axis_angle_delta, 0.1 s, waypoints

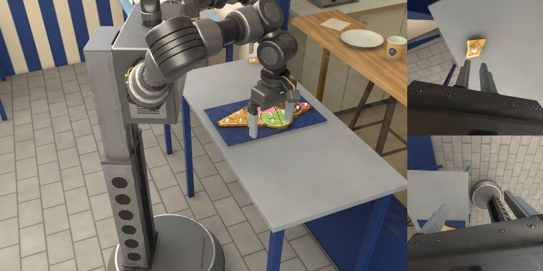R 410 -379 1285, 0 0 -100, -77 -64 0, 110. L 394 774 925, 0 0 -100, -13 -99 0, 20. Base. Camera 317 -1295 1945, -7 79 -61, 100 7 -3

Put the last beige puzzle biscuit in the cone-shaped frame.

right position: -0.1 0.0 0.0; rotation: 0.53 0.26 0.81 0.6
left position: -0.2 0.5 -0.1; rotation: 0.14 -0.10 0.99 0.3
base: 0.0 0.0 0.0
